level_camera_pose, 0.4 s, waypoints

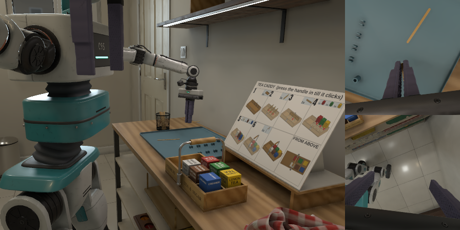R -114 15 455, 0 100 0, -11 0 -99, 128. L 87 332 1391, -7 99 -9, -79 0 61, 6. Base. Camera 432, 0 21 98, 100 -1 0
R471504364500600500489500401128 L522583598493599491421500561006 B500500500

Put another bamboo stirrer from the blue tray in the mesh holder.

L521574599492597479407500537000
